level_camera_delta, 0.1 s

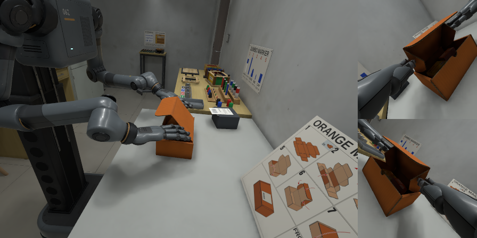R -30 383 482, 37 91 17, 84 -41 35, 30, tips 58 103 74, 34 145 92, 6 153 101, -22 144 97. L 0 386 782, 34 92 -20, -81 40 43, 28, tips 52 -105 74, 34 -146 91, 6 -153 101, -22 -141 101. Base. Camera 1249, 4 47 88, 100 -8 0

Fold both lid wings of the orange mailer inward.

R494520504499492499497t500500500i500497505r500500500 L493519497501509497498t501500500i500503504m500500500r500497496 B500500500
